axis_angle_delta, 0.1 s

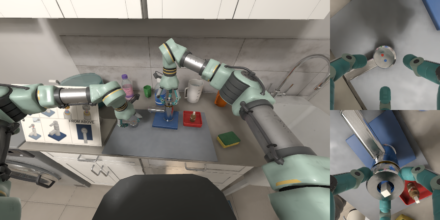R 582 -29 167, 0 0 -100, 32 -95 0, 47, tips 0 -30 145, 27 17 146, -28 17 146. L 525 178 83, 35 -3 -94, -14 -99 -2, 59, tips 0 37 147, 32 -19 146, -32 -18 147. Base. Head -1 42. Camera 111 0 529, 74 -1 -68, -2 -100 0

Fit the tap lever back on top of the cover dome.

right position: 0.0 0.0 -0.2; rotation: 0.00 0.00 -1.00 13.0; gripper: 3.2; thumb: 0.0 2.9 -1.4; index: -4.0 -2.0 -2.6; middle: 3.9 -2.1 -2.5
left position: 0.0 0.0 0.0; rotation: -0.22 -0.45 -0.87 0.1; gripper: 5.8; thumb: 0.0 0.0 0.0; index: -0.1 0.0 0.0; middle: 0.0 0.1 0.0
base: 0.0 0.0 0.0
